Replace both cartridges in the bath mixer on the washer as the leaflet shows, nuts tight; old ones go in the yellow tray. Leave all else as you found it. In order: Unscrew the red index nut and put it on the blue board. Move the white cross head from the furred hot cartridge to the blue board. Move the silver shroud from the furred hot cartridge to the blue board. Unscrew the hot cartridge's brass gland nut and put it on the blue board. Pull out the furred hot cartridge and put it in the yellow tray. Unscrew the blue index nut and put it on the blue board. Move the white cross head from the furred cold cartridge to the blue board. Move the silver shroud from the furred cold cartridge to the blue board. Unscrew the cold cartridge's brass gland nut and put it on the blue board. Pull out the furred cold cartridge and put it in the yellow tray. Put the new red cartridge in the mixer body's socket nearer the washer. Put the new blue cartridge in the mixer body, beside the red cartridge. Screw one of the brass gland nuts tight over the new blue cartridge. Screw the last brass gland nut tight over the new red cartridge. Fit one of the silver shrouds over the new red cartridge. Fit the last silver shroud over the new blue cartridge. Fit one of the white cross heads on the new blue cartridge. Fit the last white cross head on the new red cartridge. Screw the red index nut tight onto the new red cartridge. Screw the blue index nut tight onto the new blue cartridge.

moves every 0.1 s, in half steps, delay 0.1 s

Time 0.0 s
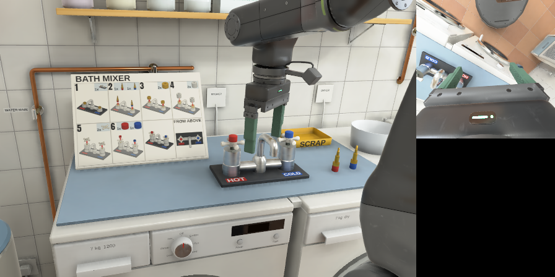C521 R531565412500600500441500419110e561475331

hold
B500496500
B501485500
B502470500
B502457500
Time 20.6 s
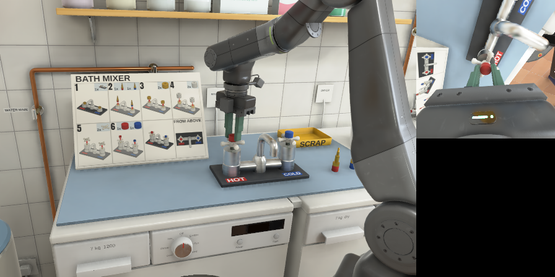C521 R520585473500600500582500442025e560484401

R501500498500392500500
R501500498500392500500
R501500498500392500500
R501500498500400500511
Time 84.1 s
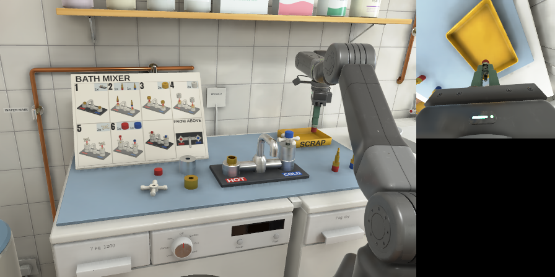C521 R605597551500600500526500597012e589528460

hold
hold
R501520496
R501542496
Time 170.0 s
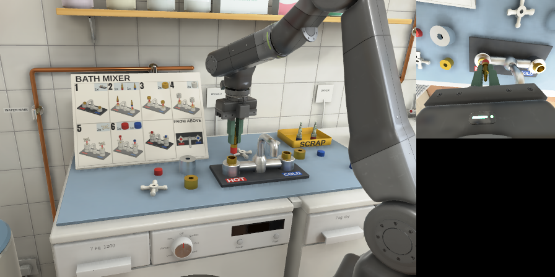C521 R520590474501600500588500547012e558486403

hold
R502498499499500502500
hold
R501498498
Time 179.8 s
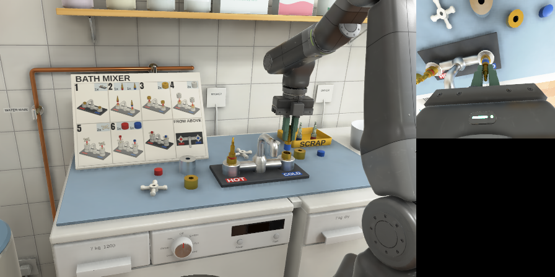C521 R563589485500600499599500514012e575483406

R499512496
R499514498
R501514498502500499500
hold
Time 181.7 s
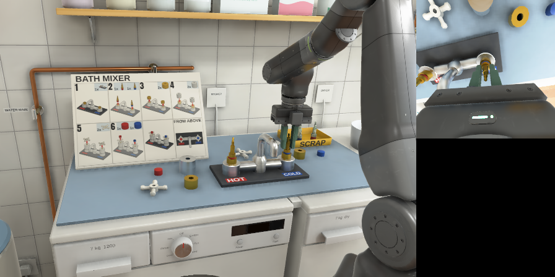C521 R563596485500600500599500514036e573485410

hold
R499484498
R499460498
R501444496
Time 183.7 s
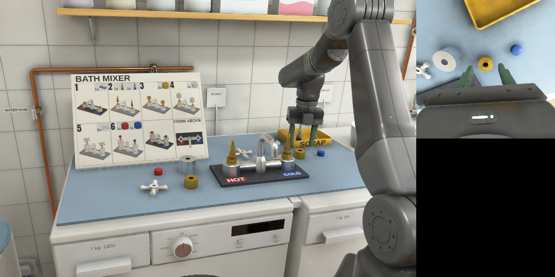C521 R582605512500600500600500495058e578498433

hold
R499498498
hold
R499498498
R499498498
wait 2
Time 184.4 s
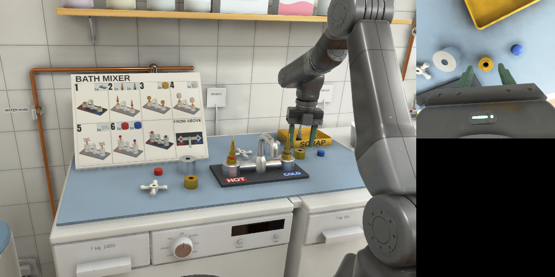C521 R581605512500600500600500495058e578498433

R501518498
R501538498
R501540498
R501530498
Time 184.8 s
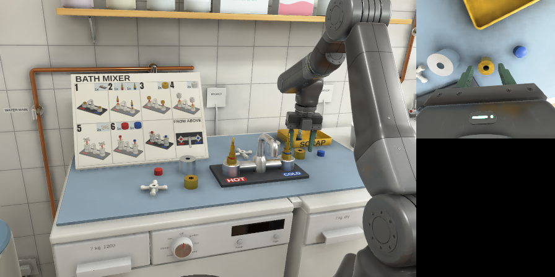C521 R581612512500600500600500495058e577500436

R501514498
hold
hold
R501498496502500501460
R501498498502500501460
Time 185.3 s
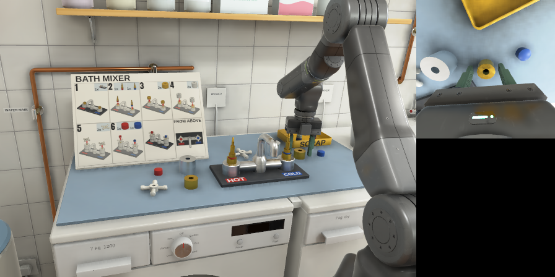C521 R581614512500600500600500495058e577501436

R501498498500500500460
R501498498500500500460
R501500498500500500490
R501500498500500500490
R501498498500500500490
hold
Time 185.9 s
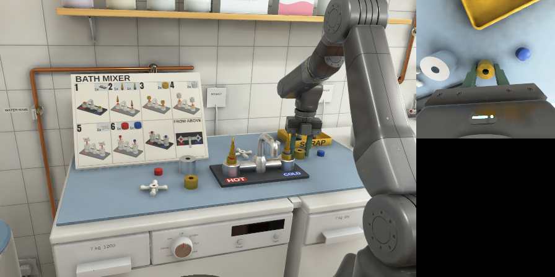C521 R582614512500600500600500495039e578501436

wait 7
R501470496501498498500
R498440493
R489418480500496500500
R482410470500492500500
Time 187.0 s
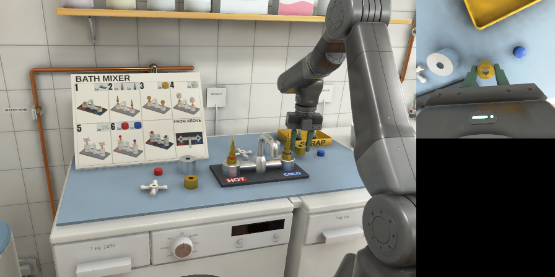C521 R581605511500600500600500496039e578496431

R473410457500490500500
R465418446500490500500
R460428436500490500500
R455438431498490501500
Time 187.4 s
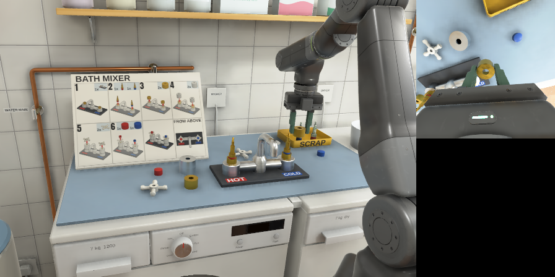C521 R574586501501600501600499504039e577487415

R455454433498490501500
R459470438500490500500
R470492452500490500500
R480508469500492500500
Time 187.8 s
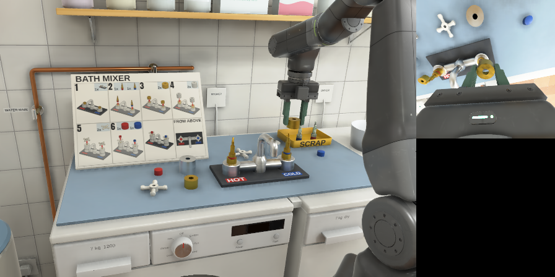C521 R565578488500600501599499512039e576482403

R490508485
hold
R501498498
hold
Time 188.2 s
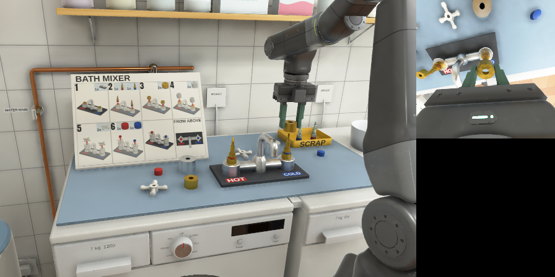C521 R563579485500600501599500514039e576481402

hold
hold
R501514498
R501530498
R501536498
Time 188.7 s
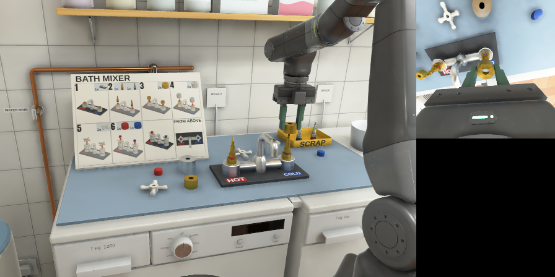C521 R563583485500600500599500514039e576482403

R499534498
R499534498
R501534498
R501530498
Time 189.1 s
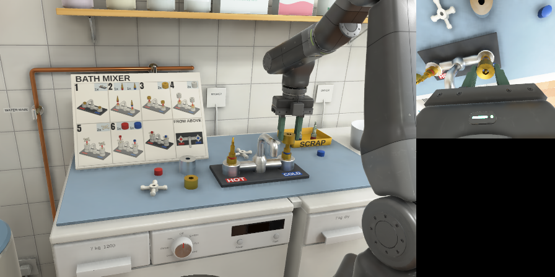C521 R563591485500600500599500514039e574484407

R501526498
hold
R501502498
hold
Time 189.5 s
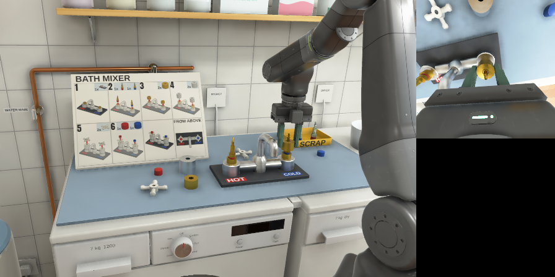C521 R563595485500600501599500514039e574484409

hold
R499506498
R499516498
R501520498
R501518498
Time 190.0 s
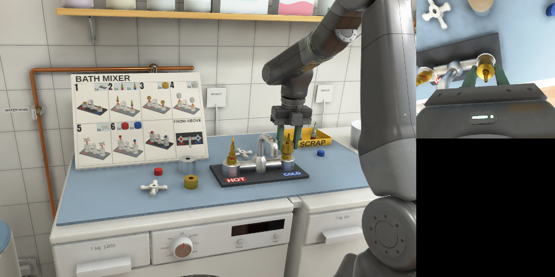C521 R563598485500600500599500514039e573485410

hold
R501502498500500500500
hold
hold
R501502498500544500500
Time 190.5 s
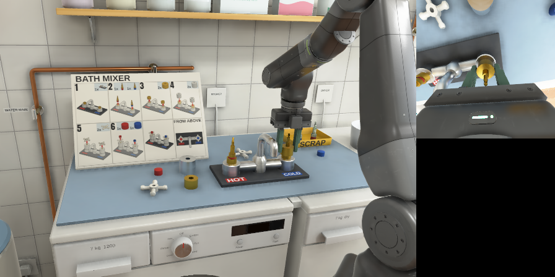C521 R563599485500600500599500514039e573486411

R501502498500586500500
R501502498500600500500
R501502498500602500500
R501502498500604500500
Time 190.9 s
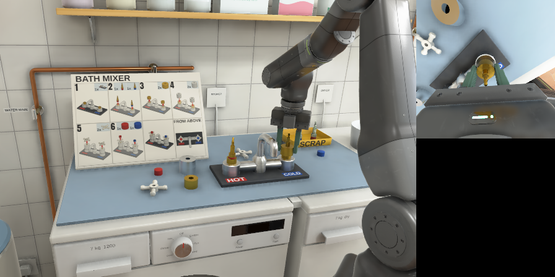C521 R563599485500600500584500446039e573486411

R499502498500604500500
R499502498500602500500
R501502498502602501500
R501502498502604501500
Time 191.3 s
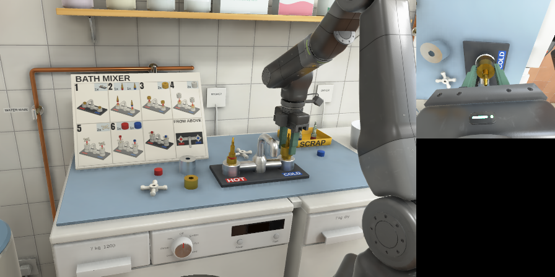C521 R563599485500600500522500402039e573486411

R501502498500604500500
R501502498500602500500
R501502498502602501500
R501502498502604501500
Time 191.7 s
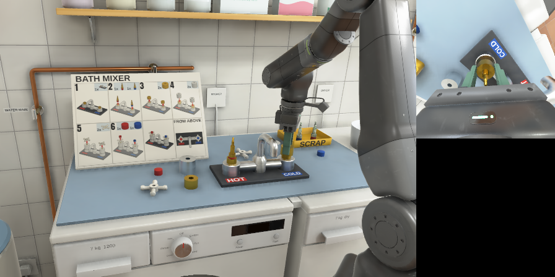C521 R563599485500600500447500415039e573486411

R501500498500604500500
R501500498500602500500
R501500498500602500500
R501500498500602500500
